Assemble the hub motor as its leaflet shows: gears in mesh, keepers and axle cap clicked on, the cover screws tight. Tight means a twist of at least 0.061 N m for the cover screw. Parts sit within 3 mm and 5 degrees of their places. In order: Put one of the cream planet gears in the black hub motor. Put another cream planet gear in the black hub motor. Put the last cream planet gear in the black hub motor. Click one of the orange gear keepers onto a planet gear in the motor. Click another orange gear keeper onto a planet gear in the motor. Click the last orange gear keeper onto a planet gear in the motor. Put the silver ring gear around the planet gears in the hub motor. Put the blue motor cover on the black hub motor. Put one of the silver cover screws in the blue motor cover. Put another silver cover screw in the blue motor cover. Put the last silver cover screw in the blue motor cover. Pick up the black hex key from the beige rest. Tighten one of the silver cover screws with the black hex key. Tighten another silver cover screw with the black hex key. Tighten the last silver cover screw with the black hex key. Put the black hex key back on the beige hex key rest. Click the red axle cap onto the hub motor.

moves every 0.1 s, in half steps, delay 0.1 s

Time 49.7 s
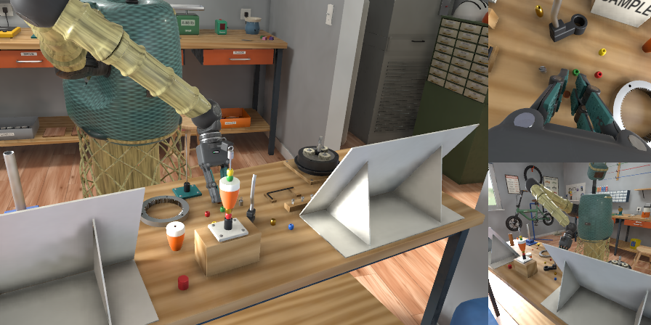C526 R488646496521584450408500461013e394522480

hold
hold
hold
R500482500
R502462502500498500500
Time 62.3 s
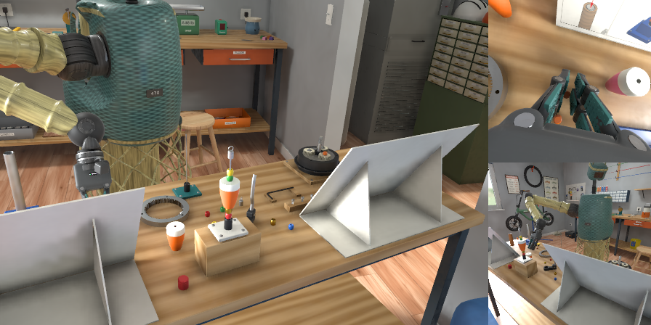C526 R417646458521584450408500462013e299542485

hold
hold
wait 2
R500482502
R500462502
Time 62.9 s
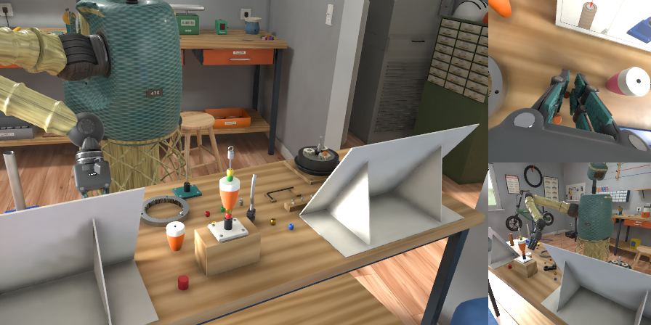C526 R417646458521584450408500462013e299542485

R500440502
R500422500
R500414500e474482522
R502412502
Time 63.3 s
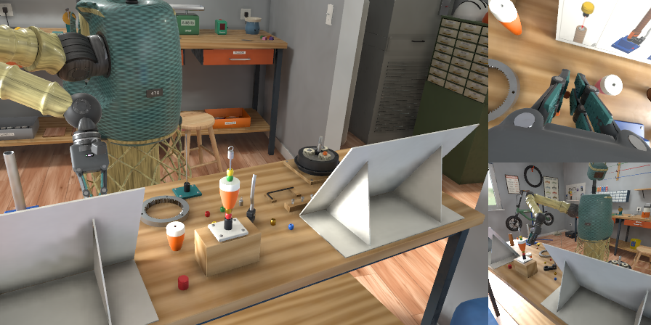C526 R417631458521584450408500461013e294539489

R506414503
R513416509
R532426521500498500500
R553442536500496500500
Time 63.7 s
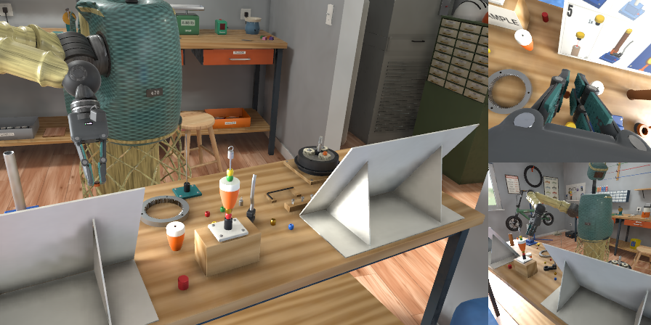C526 R419612460522584450408501461013e291533493

R576464552498492500500
R589484563500490500500
R596496566500492500500
R598500568502492500500
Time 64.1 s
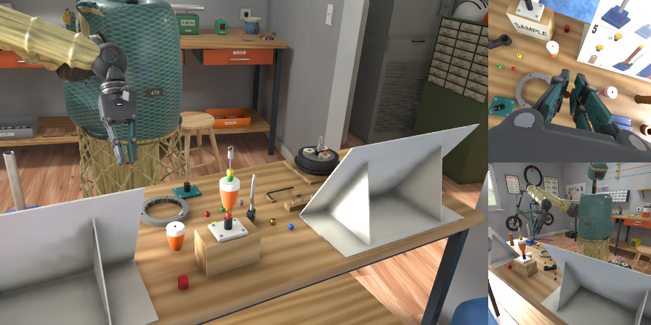C526 R436606471524584451410500456013e307518490

R600502570502490500500
R600500568500488498500e618464490
R600500568500490498500e618472492
R598500568502490498500
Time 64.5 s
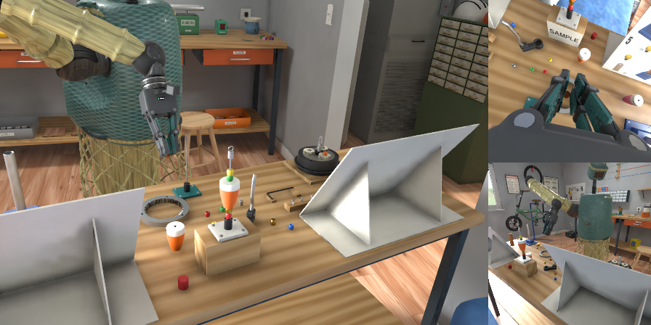C526 R456606484526584452413499451013e335506487

R598500570502490498500
R598500568500490498500
R598502568500490500500
R598502568500490500500
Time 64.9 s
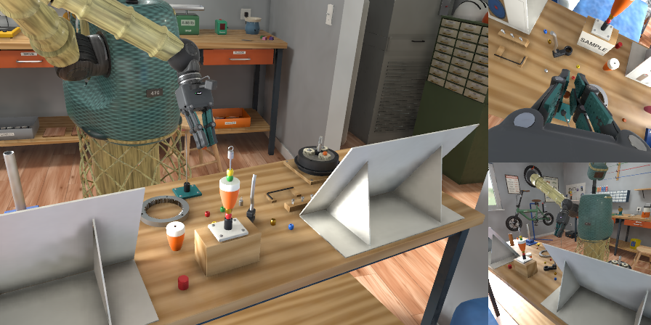C526 R478606499530584454416500445013e362500488

R598500568500490498500
R596498568502490498500
R596498566502490498500
R598500566500490498500
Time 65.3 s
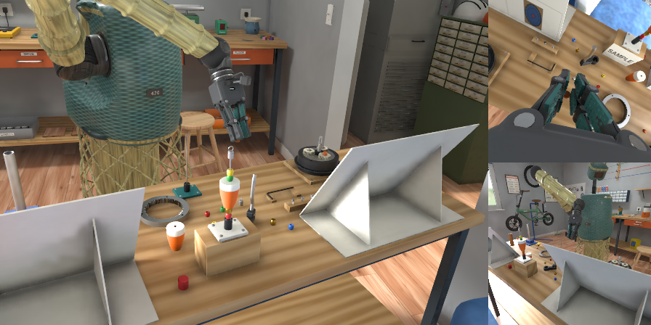C526 R502606515533584457421500439013e387498493

R598500566500490498500e599510532
R598500566500492500500e595514532
R598500566500492498500
R598498566500490498500
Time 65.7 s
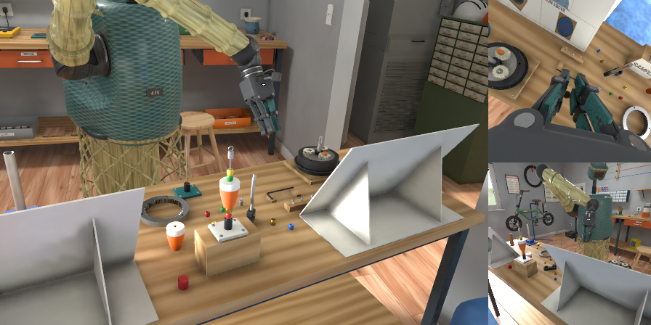C526 R521606528535584459424499435013e409499500

R596498566500490498500
R596500566500490498500
R598500566500490498500
R598500566500490498500
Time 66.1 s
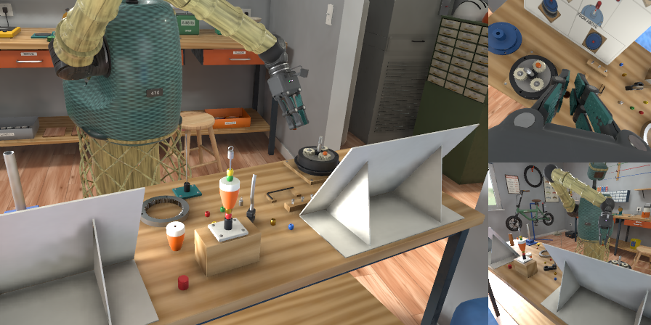C526 R543606542538584461429499430013e429503510

R593502563500492498500
R587510557500492498500
R568530547500492498500
R549546530
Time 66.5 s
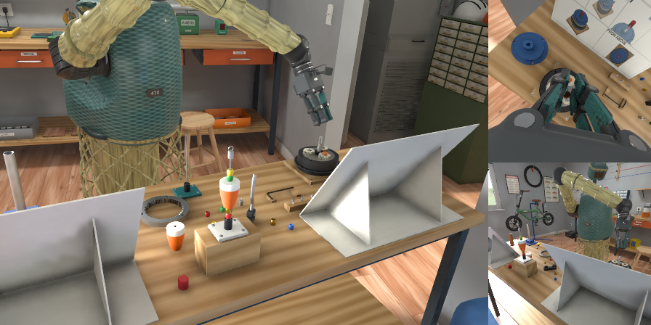C526 R563607556540584464433499425013e446510521

R527556514
R510556505500498498500
R502542500
R500526498
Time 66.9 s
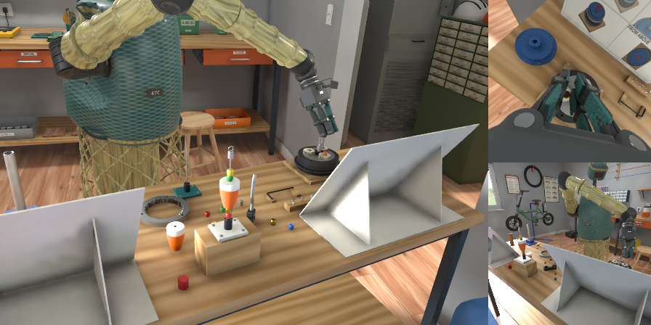C526 R571620561541584465435500424013e455517525

hold
R500502500
hold
hold
R500510498
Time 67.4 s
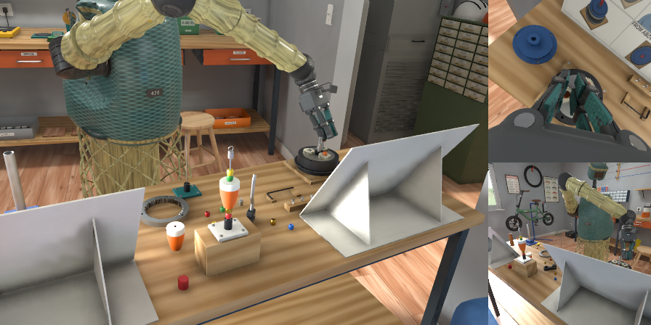C526 R571622561542584465435500424013e456519525

R500518498
R500518500
R500514500
R498512500
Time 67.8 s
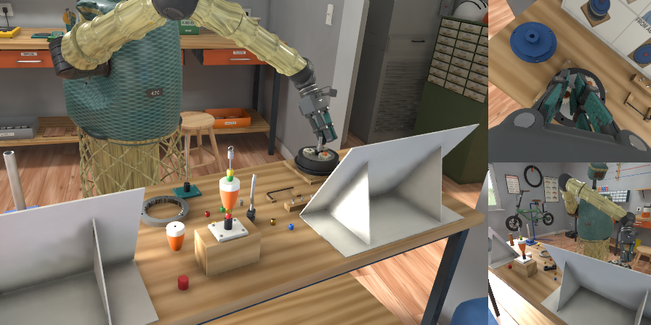C526 R571625561542584465435500424013e457521525

R500510500
R500508500
R500508500
R500508500
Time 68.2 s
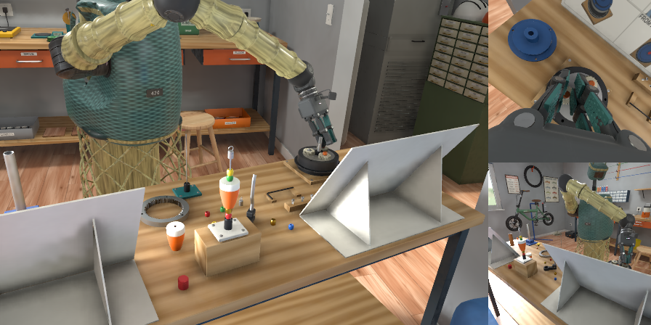C526 R571628561542584465435500424013e458522525

R500508500
R500510500
R500512500
hold
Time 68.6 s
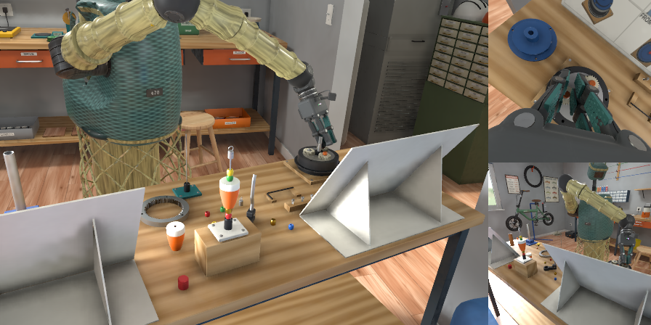C526 R571628561542584465435500424013e458522525

hold
R500508500
R500504500
R500500500
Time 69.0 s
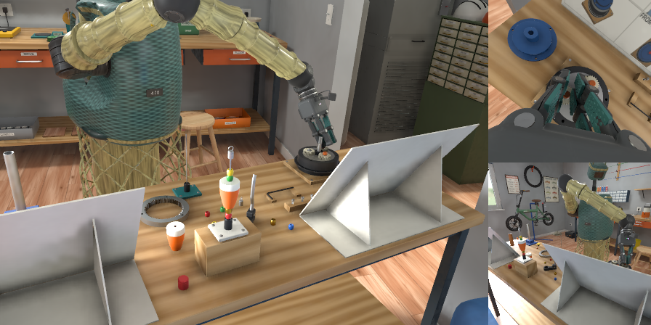C526 R571628561542584465435500424013e458522525

R500498500
hold
hold
hold
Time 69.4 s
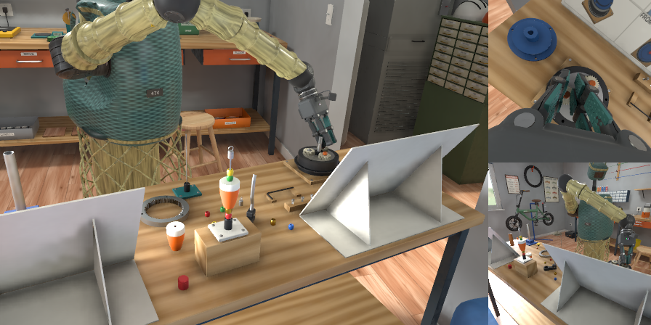C526 R571628561541584465435500424012e458522525

R500500500500500500515
R500500500500500500506
hold
hold
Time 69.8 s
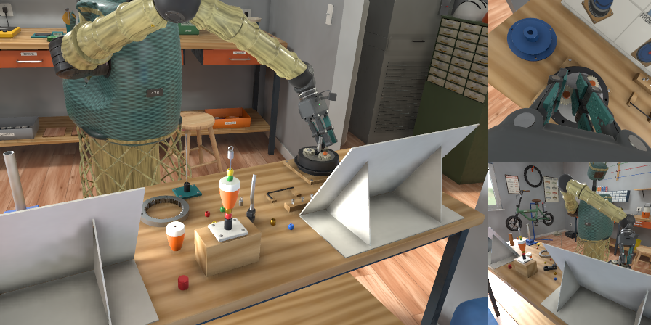C526 R571628561541584464435500424019e458522525

R498500500
hold
hold
hold
R500484500
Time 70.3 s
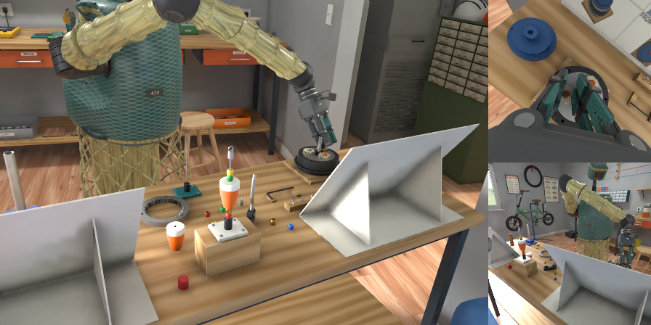C526 R571628561541584465435500424019e458522525

R500466500
R500452500
R500444500
R500432500
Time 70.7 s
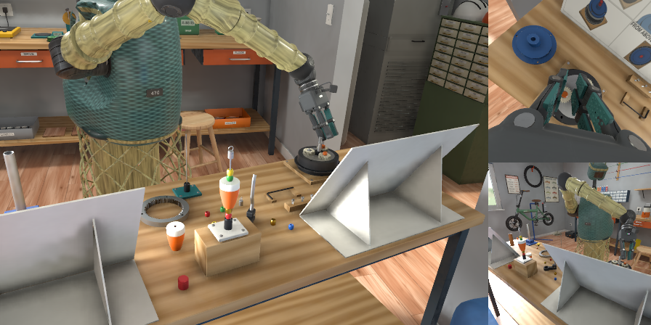C526 R571620561542584465435500424019e456519524

R498418500
R492414495
R481420488500502500500
R456440474500504500500
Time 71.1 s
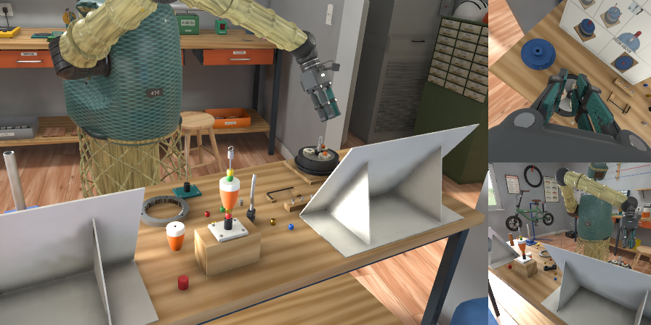C526 R569602560542584464435500424019e450511524

R430462458500506500505
R411482445500508500500
R403494438500508500503
R398502436500510502500
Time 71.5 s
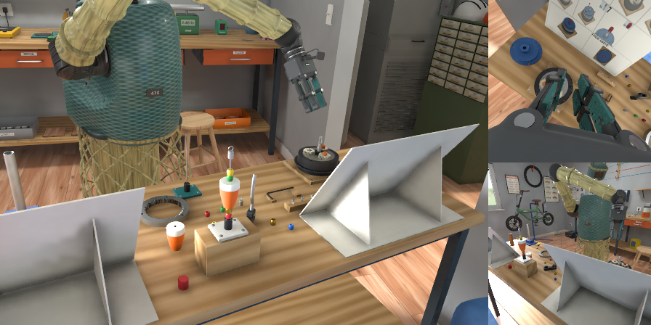C526 R553595550541583463432500427024e436503517

R396502434500510502500
R394500434500510502500
R394502436500510502500
R396502436500510502500
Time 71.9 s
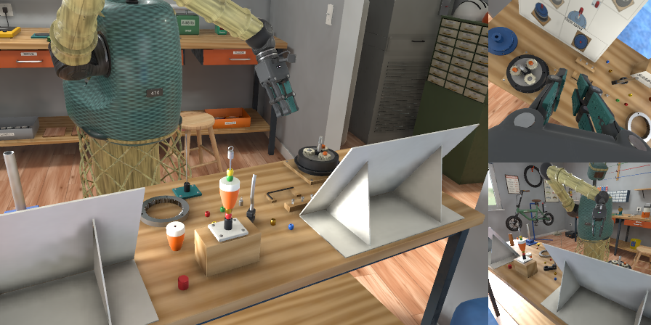C526 R530595537538583460427501432022e416497506

R396502436500510502503
R396502436500510502500
R396500436500510502503
R396502434500510502500
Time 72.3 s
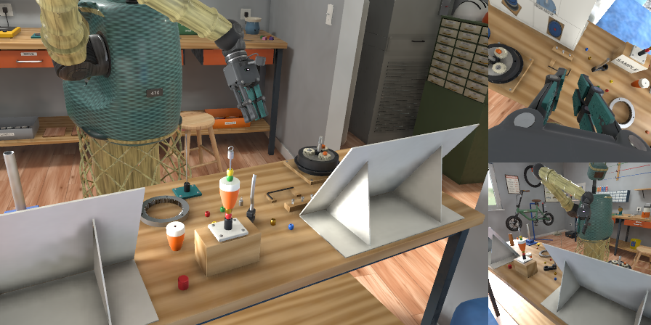C526 R507595523535584458422501437026e394495498

R396502434500510502500
R396502436500510502500
R396500436500510502500
R396500436498510502500
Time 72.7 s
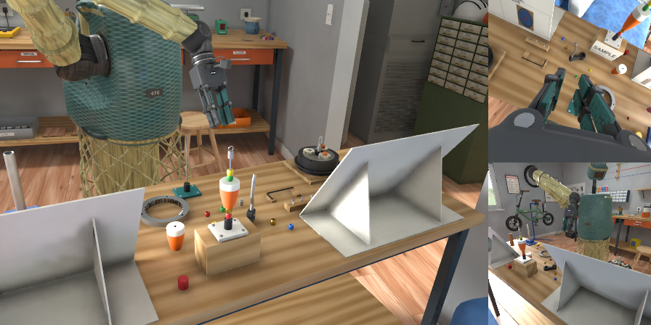C526 R484595510532584456418501442027e369496492

R396500436498510502503e378528486
R394502436500510502500
R394502434500510502500
R396500436500510502500
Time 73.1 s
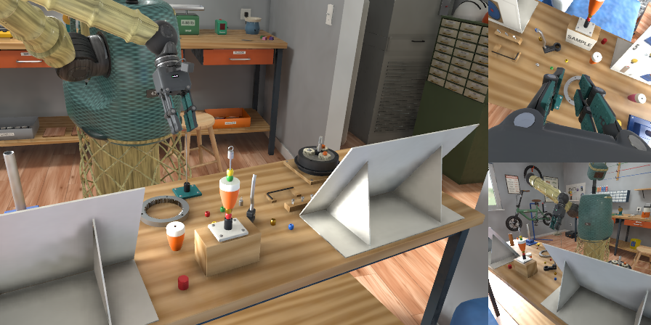C526 R460595496529584454415501448030e341502489

R399500438498510502500
R396500436498510502500
R396502436500510502503e373574514
R398504436500510500500
